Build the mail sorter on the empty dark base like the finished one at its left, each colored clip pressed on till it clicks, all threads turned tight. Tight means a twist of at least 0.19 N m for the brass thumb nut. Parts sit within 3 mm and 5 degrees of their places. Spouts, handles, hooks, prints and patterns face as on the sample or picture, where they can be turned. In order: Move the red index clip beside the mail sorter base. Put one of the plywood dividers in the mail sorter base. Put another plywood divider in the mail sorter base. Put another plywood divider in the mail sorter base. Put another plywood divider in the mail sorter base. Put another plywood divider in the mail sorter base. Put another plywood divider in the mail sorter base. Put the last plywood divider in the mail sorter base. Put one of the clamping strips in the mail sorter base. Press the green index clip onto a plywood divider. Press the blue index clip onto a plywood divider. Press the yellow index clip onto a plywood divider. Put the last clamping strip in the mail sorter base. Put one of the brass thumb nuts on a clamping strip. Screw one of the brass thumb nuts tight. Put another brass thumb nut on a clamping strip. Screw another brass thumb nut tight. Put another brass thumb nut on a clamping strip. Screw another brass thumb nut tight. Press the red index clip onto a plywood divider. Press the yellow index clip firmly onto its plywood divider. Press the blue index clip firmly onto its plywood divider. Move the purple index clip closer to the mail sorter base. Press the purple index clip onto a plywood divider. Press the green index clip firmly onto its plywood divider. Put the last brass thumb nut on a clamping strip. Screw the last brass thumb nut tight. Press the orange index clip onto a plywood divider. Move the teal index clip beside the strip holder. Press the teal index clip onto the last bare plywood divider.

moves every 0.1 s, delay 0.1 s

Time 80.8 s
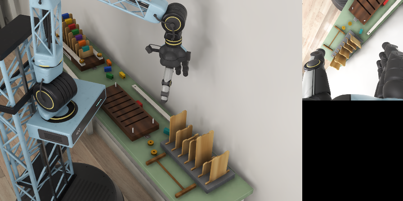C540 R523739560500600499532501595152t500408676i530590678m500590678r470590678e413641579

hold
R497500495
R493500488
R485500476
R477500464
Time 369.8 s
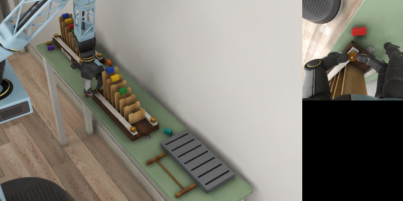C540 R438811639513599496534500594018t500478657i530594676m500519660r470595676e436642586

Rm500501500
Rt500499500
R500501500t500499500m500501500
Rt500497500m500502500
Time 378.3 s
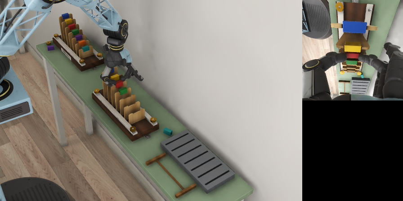C540 R467783620501600498581500558028t500473659i530595676m500525661r470602674e426632550

hold
Rt500516491m500475486r500505497
Rt500506497m500491496r500502499
Rt500499500m500501500r500501500
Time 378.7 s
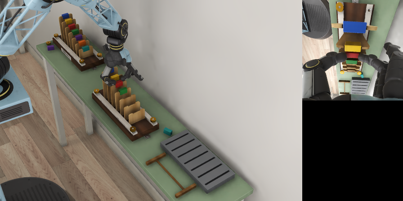C540 R467783620501600498581500558028t500473659i530595676m500524661r470603674e426632550

hold
Rt500499500
Rt500498500m500502500r500499501
Rt500496500i500514493m500504500r500511493
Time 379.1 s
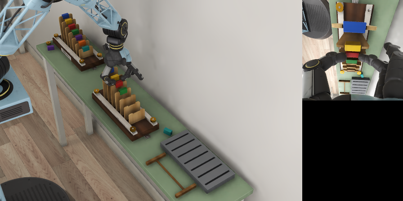C540 R467782620501600498581500558030t500472659i530594676m500525661r470603674e426632550

Rt500494499i500520489m500506499r500512492
Ri500517490r500517488
Rt500497499i500516489r500511491
Rt500499500i500512491r500505496
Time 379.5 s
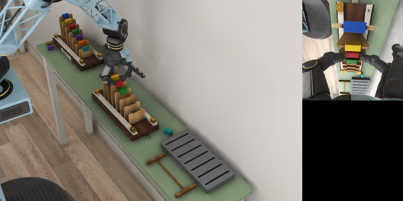C540 R467782620501600498581500558040t500467658i530614665m500531660r470617664e426632550

Ri500510493r500505496
Ri500505495
hold
R500499500t500499500i500502498m500501500r500505495
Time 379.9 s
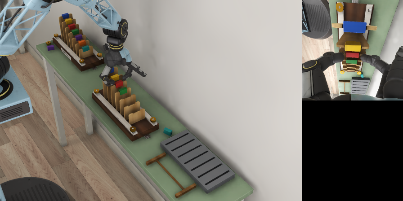C540 R467782620501600498581500558041t500466658i530621660m500531660r470621660e426632550

R500491501
R498483502i500505496r500504497
R493479509i500504496m500501500r500503497
R488482516501500500500i500502498r500505496
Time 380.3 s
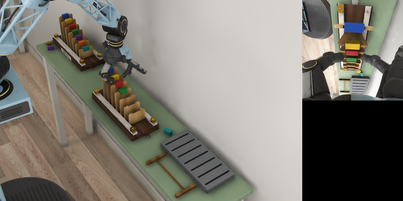C540 R466777621501600499581500558043t500466658i530624658m500532660r470623659e422629550

R490492516r500502498
R494501509
R498504503500501500500
hold
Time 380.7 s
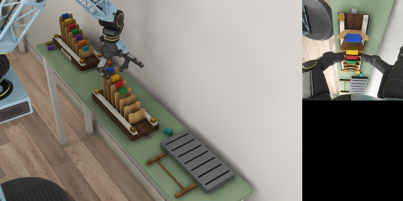C540 R463775626501600499582499558043t500466658i530625657m500532660r470625657e421627553

hold
hold
R500500500
hold
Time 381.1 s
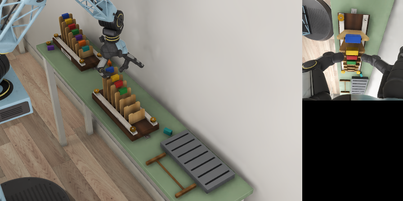C540 R463775626501600499582499558043t500466658i530625657m500532660r470625657e421627553

R500502500
R500506500e506504498
R500509500
R499510500501500500500
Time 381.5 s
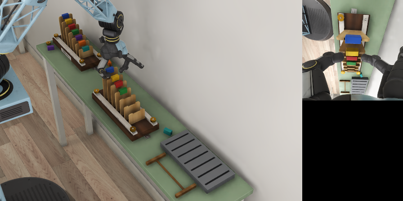C540 R463777626501600499582499557043t500466658i530625657m500532660r470625657e423629553

R499508500
hold
hold
Rt500503500m500498500
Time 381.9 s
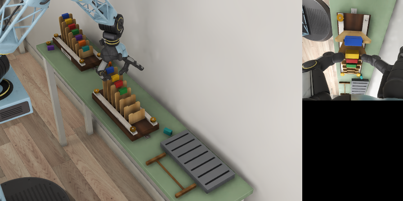C540 R463779626501600500582499558043t500466658i530625657m500532660r470625657e424629553

Rt500506500m500495500
hold
Rt500505500m500495500
R500500500m500495500
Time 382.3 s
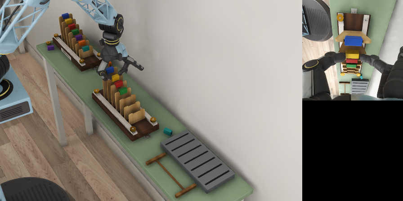C540 R463779626501600500582499558034t500470658i530625657m500528660r470625657e424629553

Rt500498500m500495500
Rt500498500m500499500
Rt500501499i500497502m500496498r500498502
Rt500504499i500495504m500495498r500496504
Ri500495504r500495505
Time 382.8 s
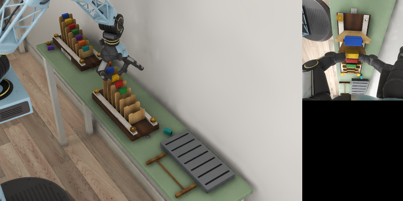C540 R463779626501600500582499558031t500470658i530623658m500525660r470624657e424629553

Ri500496503r500497503
Rm500495498r500499501
Ri500498502
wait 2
R498500502
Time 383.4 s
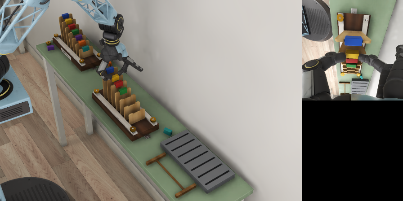C540 R463779626501600500582499558030t500471658i530618662m500525660r470621661e424629553

R497501504
R497504505
R498507503
R499510501
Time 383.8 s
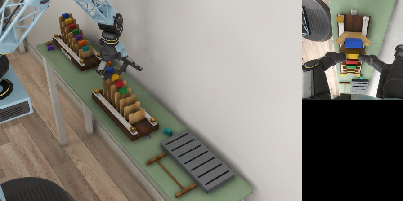C540 R462780627501600500582499558030t500471658i530618663m500525660r470621661e424629554

R500512500
R500512500
hold
R500507500
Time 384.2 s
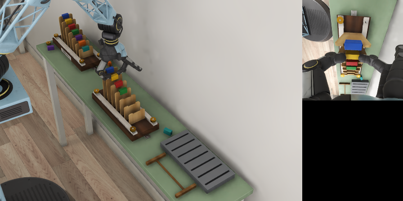C540 R461780628501600500582499558030t500471655i530618663m500525658r470621661e425630555

R500503499
R500499499
R500496499
R500496500
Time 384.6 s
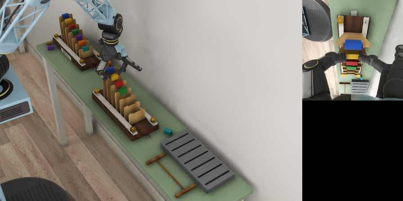C540 R461780628501600500582499558030t500471657i530618663m500525659r470621661e424629554

hold
Rt500504498m500495498
Ri500499501m500494498r500499500
Rm500495498
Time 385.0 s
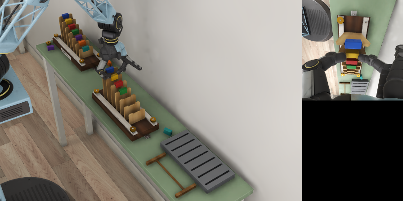C540 R461779628501600500582499558029t500472658i530618663m500524659r470620661e423629554

Rt500501500m500498500r500501500
Rt500499500i500500499m500501500
Ri500501499
Rt500498500i500501499r500499501
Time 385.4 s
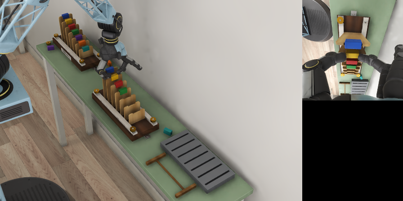C540 R461779628501600500582499558030t500471658i530617663m500525660r470621660e423629554

Rt500497500i500502499m500503500r500501500
Rt500495500i500504497m500506500r500502498
Rt500496500i500505496r500503497
Ri500504496
Rt500499500i500503497r500505496
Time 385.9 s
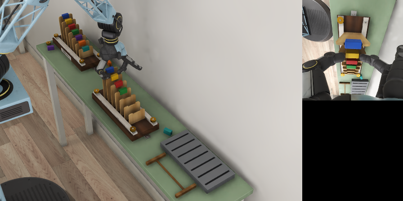C540 R461779628501600500582499558039t500467658i530622660m500530660r470619662e423629554

Ri500502498r500503497
Rr500505496
R500499500t500499500i500501499m500501500r500505496
R500494500m500502500r500505496
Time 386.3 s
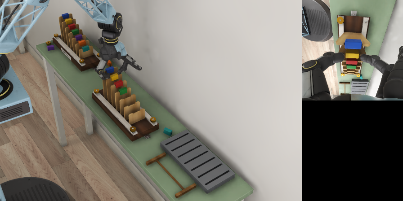C540 R461779628501600500582499558041t500466658i530624657m500531660r470620661e423629554

R500488501
R496483505e492494496
R493481510r500501499
R489483516
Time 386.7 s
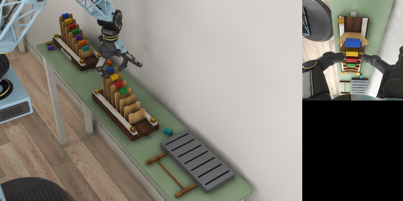C540 R460774629501600500582499558043t500466657i530624657m500533660r470623658e420626553

R487488519
R490497515
R496504507
R499505502
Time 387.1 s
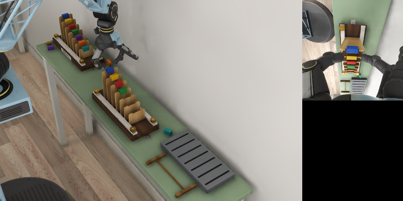C540 R456770635502600500582499558043t500466657i530624657m500533660r470623658e419625557

hold
hold
hold
R500505499
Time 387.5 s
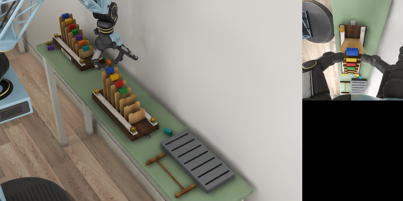C540 R456771636501600500582499558043t500466657i530624657m500533660r470623658e419625557

R500509499
R500511499
R500509499
R500506500
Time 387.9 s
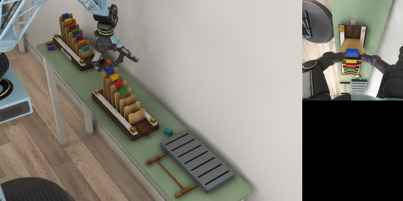C540 R456775635501600500582499558043t500466657i530624657m500533660r470623658e421627559

hold
hold
Rt500503501m500499501
Rt500506500m500496500
hold
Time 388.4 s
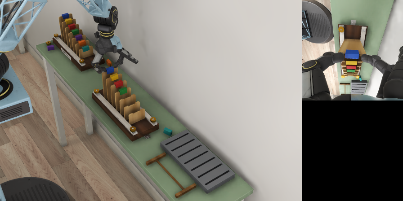C540 R456775635501600500582499558042t500467658i530624657m500532660r470623658e422627559

Rt500505500m500495500
Rm500495500
hold
Rt500498500m500499500
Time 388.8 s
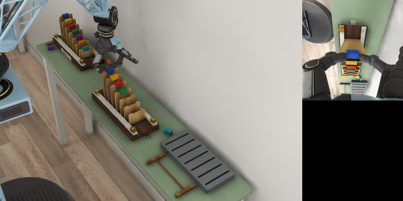C540 R456775635501600500582499558033t500471658i530624657m500528660r470623658e422627559

Rt500501499i500498502m500496498r500500499
Rt500502499i500496504m500495498r500499501
Rr500499501
Rt500503499i500495504
Ri500497502r500500499
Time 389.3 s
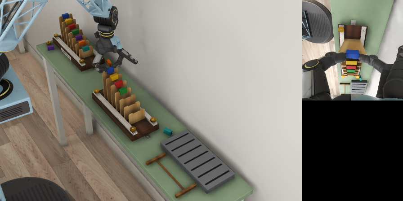C540 R456775635501600500582499558031t500471658i530621660m500526659r470621660e422627559

Rr500499500
Ri500499501
Rm500495499r500498502
hold
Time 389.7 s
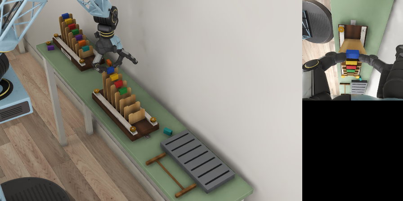C540 R456775635501600500582499558031t500472658i530618662m500526660r470620660e422627559

R500503500
R500507500
R500510500
R500513499e510508501
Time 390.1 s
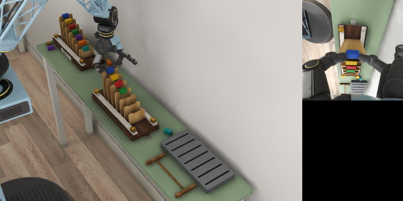C540 R456776635501600500582499558030t500472657i530618663m500526659r470618663e422627559

Re509508501
R500511499500500501500
R500508500
R499503500
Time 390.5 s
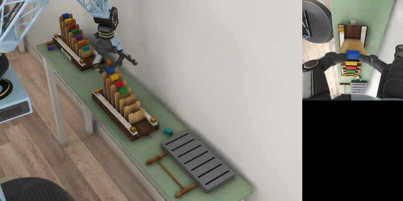C540 R456776635501600500582499558030t500472655i530618663m500526657r470618663e423628558

R499499500
R499496500
hold
hold
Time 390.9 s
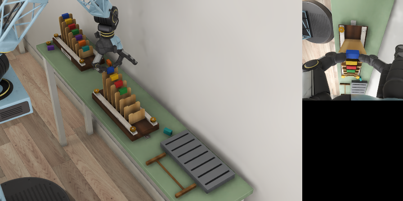C540 R456775635501600500582499558030t500472657i530618663m500525660r470618663e422627558

R500500500
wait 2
R500499500
hold
R500499500t500504499m500495498
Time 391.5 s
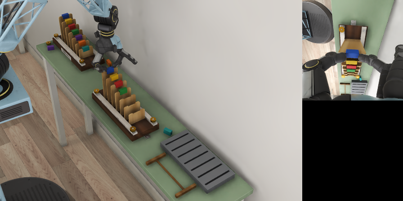C540 R456775635501600500582499558029t500472658i530618663m500524660r470618663e422627558

Ri500499500m500494498r500499500
Rt500505498i500498501m500493497r500499501
Ri500498501m500492497r500498502
Rt500506497i500498501m500491496r500497502
R500501500i500498502r500499500
R500503500t500507497m500490496r500501499
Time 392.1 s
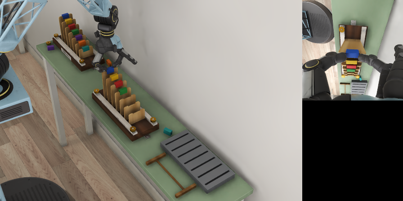C540 R456775635501600500582499558029t500472658i530615665m500524660r470615665e422627558

R500506500i500498502m500489495r500498501
R500509500
R500512499t500509497i500498501m500487495r500495503
R500514499
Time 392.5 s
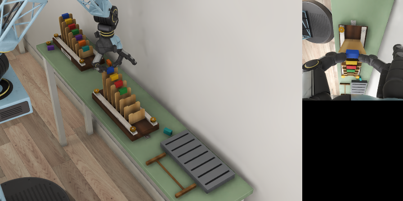C540 R456775635501600500582499558029t500472657i530613666m500525659r470614665e422627558

Ri500498501m500486496r500498502
hold
hold
hold
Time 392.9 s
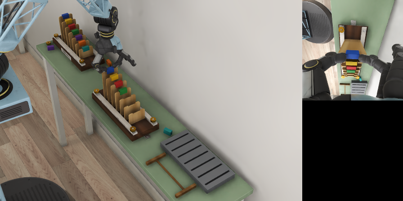C540 R456776635501600500582499558030t500472656i530611667m500525657r470612667e423628559

hold
hold
hold
hold
hold
hold
hold
hold
hold
hold
hold
hold
hold
R500511499
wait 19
R500507499
R500503499
R500500499
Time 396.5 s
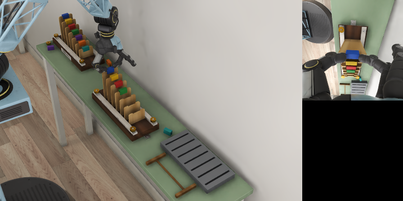C540 R456776635501600500582499558030t500472657i530611667m500525658r470611668e422627559

R500498499
R500498499t500507497m500488496r500500499
Rt500507497m500489496r500501499
hold
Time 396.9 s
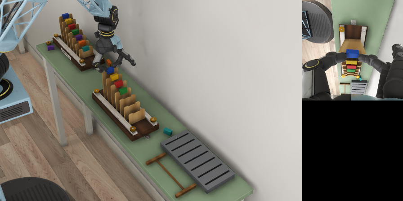C540 R456775635501600500582499558029t500472658i530611667m500525660r470611667e422627558

Rt500508496m500488495
Rt500506497m500491496
Rt500502499m500497499r500499500
Rt500499500m500501500
hold
Rt500498500
Rt500498500m500502500
Rt500496500m500504500
Rt500495500i500504497m500505500r500505497
Rt500496500i500509494r500508495
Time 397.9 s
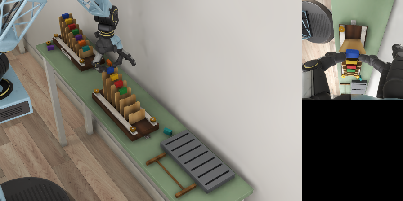C540 R456775635501600500582499558033t500470658i530611667m500527660r470611667e422627558

Ri500511492r500511493
Ri500509493r500509493
Rm500501500
Ri500504496r500503497
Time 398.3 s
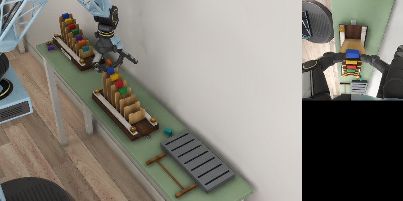C540 R456775635501600500582499558040t500467658i530621660m500530660r470622660e422627558

Rr500504496
R500499500t500503500m500499500r500504497
R500492500t500506500m500495500
R498486501t500506500e492495495
R492485507500497500500m500495500e493495498
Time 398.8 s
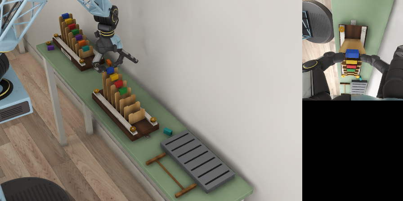C540 R456773635501600500582499558036t500469658i530621660m500529660r470624658e420626557

R485491514500494500500t500503500m500496500e496497505
R475498525500490500500t500500499i500503497m500497499r500499501e500499514
R465504533500487500500t500507497i500500499m500488495r500494505e504503521
R459507538500485500500t500501500i500504496m500500501r500501500e507505527
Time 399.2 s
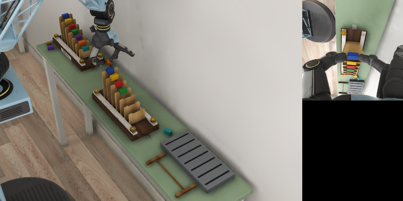C540 R451770641501600500577499564028t500472658i530621660m500524660r470624657e419625560

R458508539500484500500t500503499i500504496m500495499r500499500e508506529
R459508539500484500500t500499501i500505496m500505503r500503497e508507531
R458508538500484501500t500499501i500505496r500502498e508509532
R458508539500484501500e508510533
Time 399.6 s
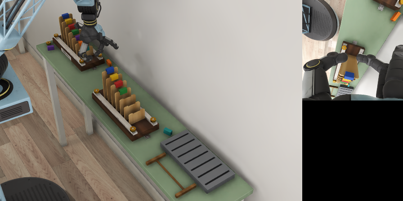C540 R432773658501600500559499581022t500475657i530620661m500521659r470623658e422628575

R458508539501485500500i500504496e507511535
R459507539501485500500m500501500
R458507538501484500500
R458507539500484501500i500504496e505515539
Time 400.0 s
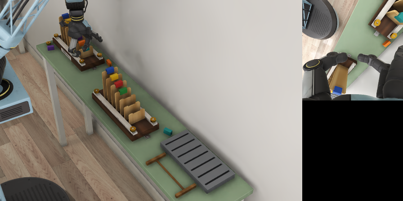C540 R417776673501600500542500591025t500474658i530622660m500523660r470624657e424631586

R458508539500484501500e505517540
R459508539501484500500e503518541
R459508538501484500500e499518541
R458507539501485500500e497519542
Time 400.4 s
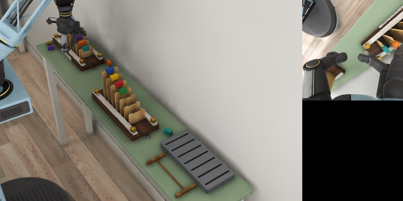C540 R400779689501600500520500598026t500474658i530621660m500524660r470624657e426638603

R458507539500485501500e495520543
R458507539501484500500e494520543
R459508538501484500500e492522542
R459508538501485500500e490523542
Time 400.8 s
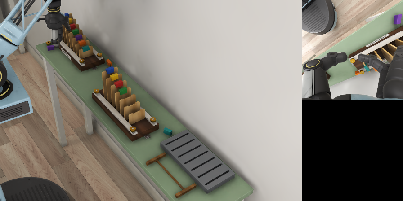C540 R380783707501600500495500600026t500474658i530621660m500524660r470624657e423648625

R461509539501486500500
R465513540501488501500
R473520541501491500500
R483527543501495500500e489536540
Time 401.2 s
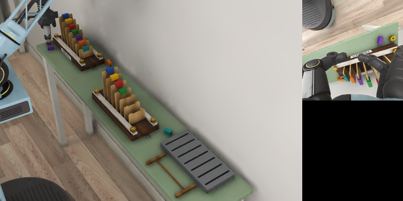C540 R367786721500600500478500598026t500474658i530621660m500524660r470624657e419656638

R489532544e490540538
R492535543e489541536
R493535543
R493531538
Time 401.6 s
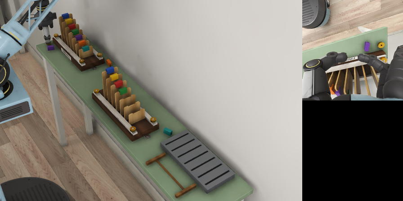C540 R361799739500600500474500597026t500474658i530621660m500524660r470624657e414672655

R496526530
R498519518
R500514508
R501508502
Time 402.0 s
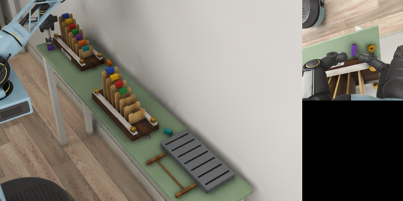C540 R358810752500600500474500597026t500474658i530621660m500524660r470624657e408684665

hold
hold
hold
hold
